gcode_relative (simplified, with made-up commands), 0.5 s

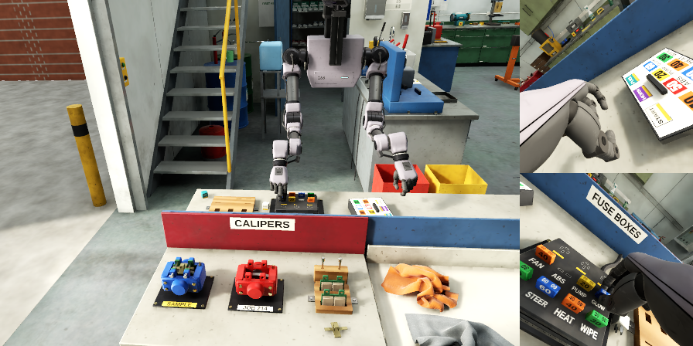R 672 -245 59, 9 -1 -100, 100 3 9, 3, tips 14 39 123, 21 57 126, 5 57 125, -12 43 56, -28 40 51. L 662 256 90, -1 0 -100, -97 -26 1, 23, tips 16 -20 109, 23 -73 109, 5 -43 74, -11 -40 66, -27 -38 59. Base. Camera 2072 -179 884, -89 -10 -45, -10 99 -3

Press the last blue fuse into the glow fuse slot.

T1 G91 G1 X5.0 Y-0.5 Z34.9 A-0.1 B-0.8 C0.0 S12.1
T1 M100 (thumb) -1.2 -13.5 2.4
T1 M100 (index) 1.3 9.7 1.4
T1 M100 (middle) 0.0 10.7 1.7
T1 M100 (ring) 0.0 -0.6 1.5
T1 M100 (little) -0.1 -0.6 1.0
